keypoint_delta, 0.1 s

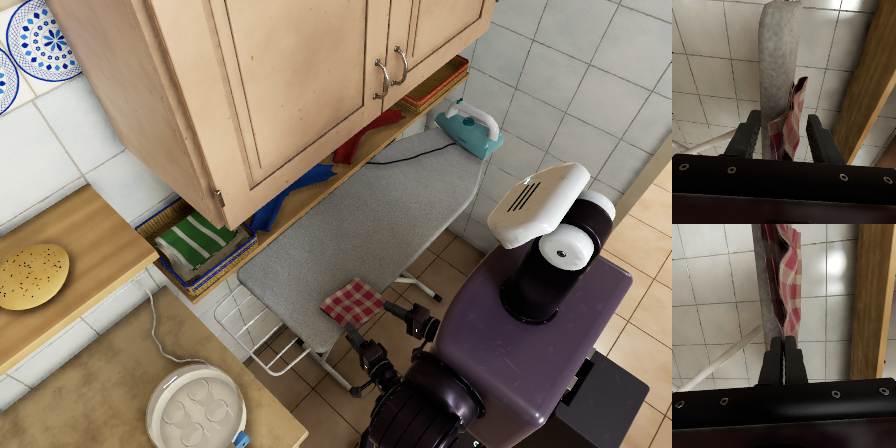R 133 1255 605, -82 11 57, -9 -99 6, 3. L 20 1259 525, -58 10 81, -6 -99 9, 48. Base. Camera 2140, -1 81 58, 100 2 0

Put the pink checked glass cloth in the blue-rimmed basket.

R500500500500495500501504499 L503492498500516500499486502 B500500500
